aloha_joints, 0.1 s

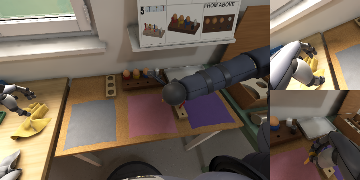R joints 99 47 -122 138 -140 98 -26, 443 -228 140, 27 8 -96, 59 -80 10, 2, tips 16 37 124, 24 55 125, 7 52 126, -10 42 56, -22 42 51. L joints 79 95 -80 133 65 -58 59, 430 350 213, 3 -17 -98, -98 -17 0, 65, tips 15 -7 124, 24 -87 125, 6 -87 125, -10 -40 66, -21 -39 59. Torso joints 666. Base. Head -10 52. Camera 124 -13 610, 61 -11 -79, -17 -98 0
[1.379, 1.657, -1.403, 2.321, 1.136, -1.015, 1.029, 0.68, 0.015, -0.007, 0.124, 0.024, -0.087, 0.125, 0.006, -0.087, 0.125, -0.010, -0.040, 0.066, -0.021, -0.039, 0.059, 1.727, 0.824, -2.133, 2.400, -2.443, 1.714, -0.460, 0.02, 0.016, 0.037, 0.124, 0.024, 0.055, 0.125, 0.007, 0.052, 0.126, -0.010, 0.042, 0.056, -0.022, 0.042, 0.051, 0.666, 0.000, 0.000, 0.000, -0.175, 0.908]

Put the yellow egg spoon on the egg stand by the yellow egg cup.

[1.380, 1.657, -1.403, 2.322, 1.136, -1.015, 1.030, 0.68, 0.015, -0.006, 0.125, 0.023, -0.087, 0.125, 0.006, -0.087, 0.125, -0.010, -0.040, 0.066, -0.021, -0.039, 0.059, 1.744, 0.823, -2.149, 2.368, -2.510, 1.604, -0.577, 0.00, 0.016, 0.048, 0.121, 0.023, 0.049, 0.123, 0.006, 0.046, 0.123, -0.011, 0.043, 0.056, -0.022, 0.042, 0.051, 0.666, 0.000, 0.000, 0.000, -0.175, 0.908]
